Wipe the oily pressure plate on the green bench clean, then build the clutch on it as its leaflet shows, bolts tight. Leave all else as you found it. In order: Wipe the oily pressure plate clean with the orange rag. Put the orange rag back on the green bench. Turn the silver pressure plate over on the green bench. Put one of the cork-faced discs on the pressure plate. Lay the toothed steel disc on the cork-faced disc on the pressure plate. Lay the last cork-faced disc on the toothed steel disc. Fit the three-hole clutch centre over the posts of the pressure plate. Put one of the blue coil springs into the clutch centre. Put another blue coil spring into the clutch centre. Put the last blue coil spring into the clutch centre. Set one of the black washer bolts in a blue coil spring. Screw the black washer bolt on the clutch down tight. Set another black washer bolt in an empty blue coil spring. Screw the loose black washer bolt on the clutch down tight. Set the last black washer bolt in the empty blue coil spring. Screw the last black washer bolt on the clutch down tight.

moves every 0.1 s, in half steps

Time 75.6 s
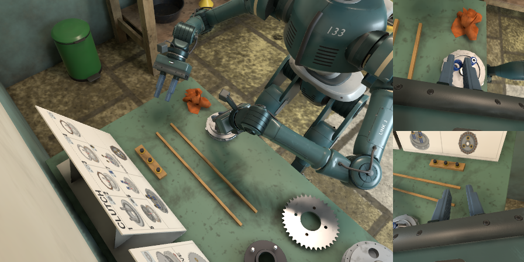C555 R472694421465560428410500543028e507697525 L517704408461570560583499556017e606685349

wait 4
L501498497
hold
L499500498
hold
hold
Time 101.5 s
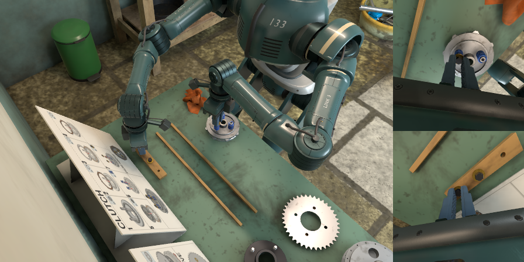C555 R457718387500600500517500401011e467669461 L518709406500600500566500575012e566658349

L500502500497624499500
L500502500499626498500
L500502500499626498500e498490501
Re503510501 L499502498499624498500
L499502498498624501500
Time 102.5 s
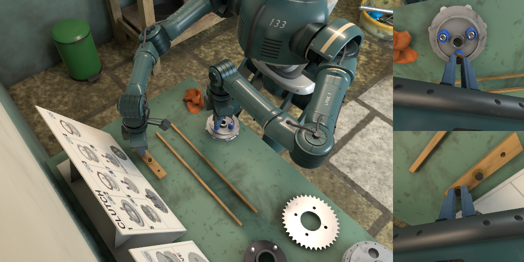C555 R457718387500600500517500401011e467670461 L517709407499600500519500402011e566655349

L500502500497626499500
L500502500497626499500
L500502500497608499510
L500502500499526498508
L499500498500434500500
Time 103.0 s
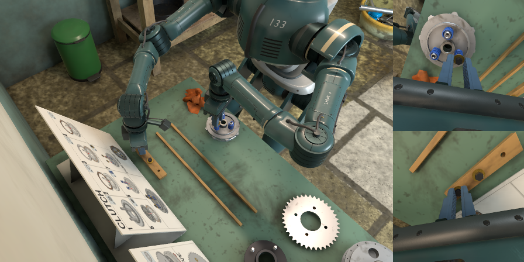C555 R457718387500600500517500401011e467670461 L518709407500600500447500415019e566654349

L499500498503386501500
L499500498503376501500
L497500499503374501500e500502500
L497500499500374500500
L500500500500374500500
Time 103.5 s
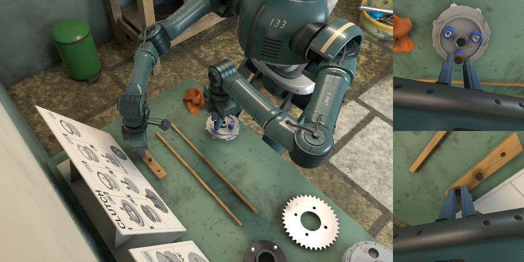C555 R457718387500600500517500401011e467670461 L517709406500600499559499420019e565655349

L500500500503376501500
L500500500503376501500
L501502497503376501500
L499502498501376502500e502502499
L500500500501376502500
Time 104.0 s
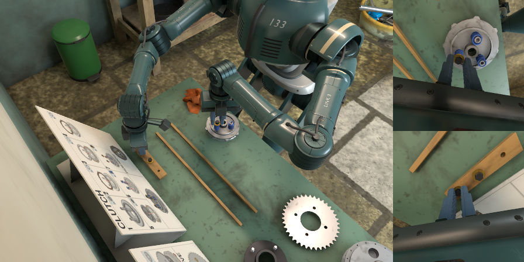C555 R457718387500600500517500401011e467670461 L518709406499600499598501518019e566657349

L500500500503376501500
L500500500503374501500
L500500500503374501500
L500500500502376499500
L500502500502376499500
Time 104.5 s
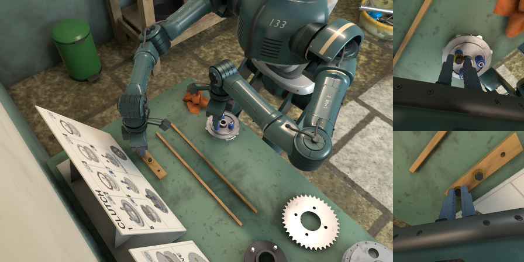C555 R457718387500600500517500401011e467670461 L518709406500600500526500596019e566659350

L500500500503376501500e498502504
L500500500501376502500
L500500500501374502500
L498502501503374501500
L498500501503376501500
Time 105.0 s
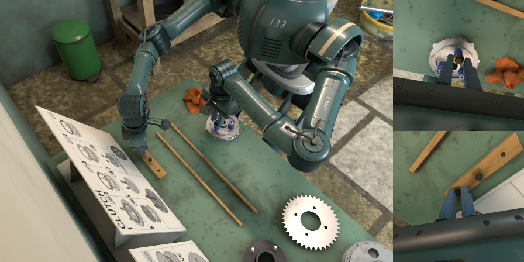C555 R457718387500600500517500401011e467670461 L518709407499600500425499566019e566661350

L500500500502376499500
L500500500502384499500
L497502499502424499500
hold
L500500500500496500500
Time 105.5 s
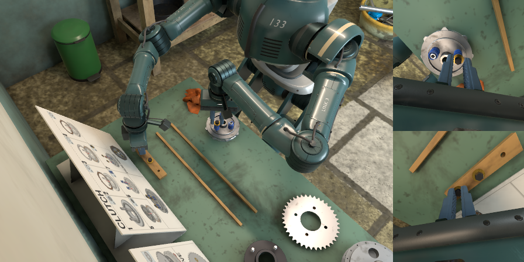C555 R457718387500600500517500401011e467670461 L518709407500600500400500504019e566663350

hold
L500500500500508500481e501490497
L499500498500550500500
L499500498497596499500
L499500498497620499500
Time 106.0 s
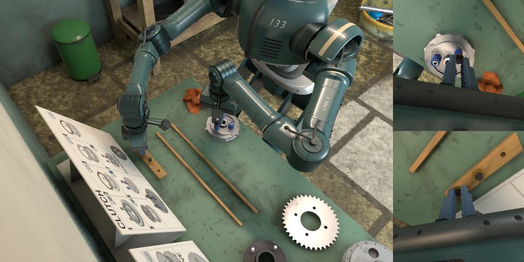C555 R457718387500600500517500401011e467670461 L518709407500600499412500548011e566661350

L500500500497624499500
L499500498500624500500
L501502497499624498500
L501502497497624499500
L499502498497624499500
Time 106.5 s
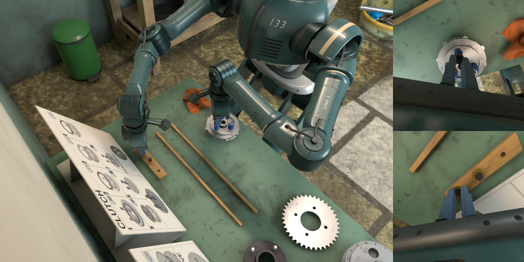C555 R457718387500600500517500401011e467670461 L518709406500600500504500600011e566659350

L499502498497626499500
L500502500497624499500e501486497
L500502500497624499500
L500502500499624498500
L500502500499624498500
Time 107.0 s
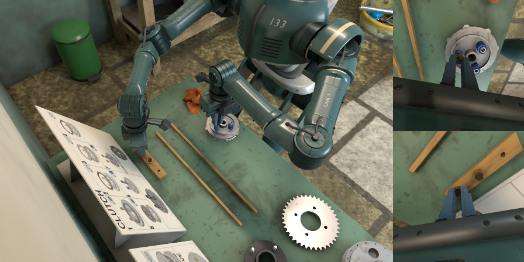C555 R457718387500600500517500401011e467670461 L518709406499600500592501540011e566657349

L500502500499624498500
L500502500499626498500
L500502500497626499500
L500502500497624499500
L500502500497626499500
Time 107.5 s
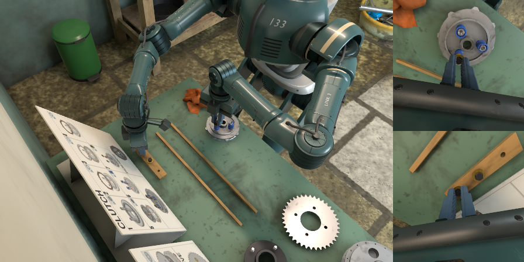C555 R457718387500600500517500401011e467670461 L517709406499600499576500435011e566656349

L500502500499626498500
L500502500499624498500
L500502500497624499500
L500502500497624499500e495488503
L500502500496624498500
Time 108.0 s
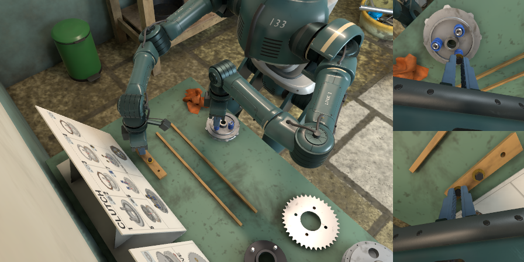C555 R457718387500600500517500401011e467670461 L517709407499600500475500403011e566654349

L500502500497608499510
L500502500500528500508
L500500500500438500500
L499500498500390500500
L499500498501380502500
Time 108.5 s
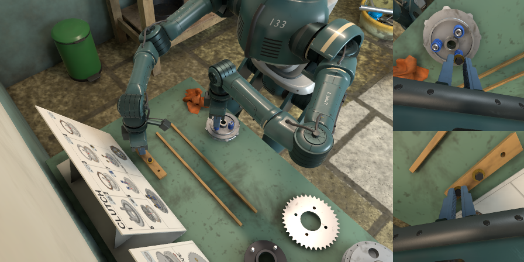C555 R457718387500600500517500401011e467670461 L518710407500600499484499401019e565654349

L499500498503380501500
L499500498503378501500e502500499
L499500498503380501500
L499500498501380502500
L500500500503380501500
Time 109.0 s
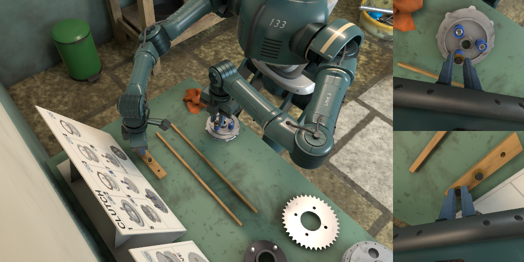C555 R457718387500600500517500401011e467670461 L517709406499600499585500448019e566655349

L500500500503378501500
L500500500502378499500
L500502500502378499500
L500502500503380501500
L500500500501380502500
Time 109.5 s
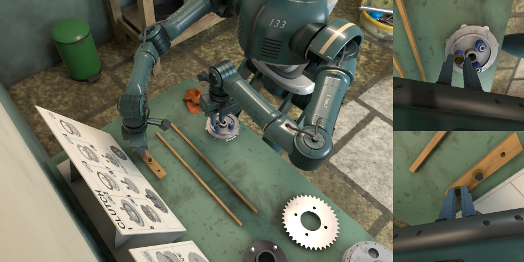C555 R457718387500600500517500401011e467670461 L518710406499600500586500551019e566658349

L500500500501380502500e500500500
L500500500502380499500
L502500499503380501500
L500500500503380501500
L500500500503380501500
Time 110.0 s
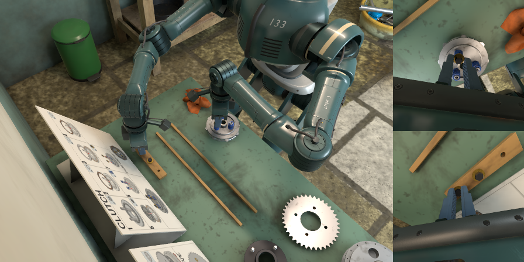C555 R457718387500600500517500401011e467670461 L518709406499600500495500600019e566659349

L497500499502388499500
L500502500500426500500
hold
hold
L499500498500500500500
L499500498500498500500
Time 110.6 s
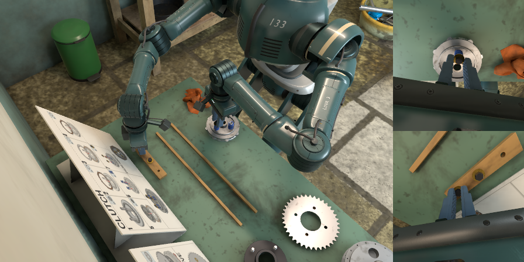C555 R457718387500600500517500401011e467670461 L518710407499600500454500589019e566660350

L497500499500490500500
L498500501500482500481
L500500500500486500500
hold
hold
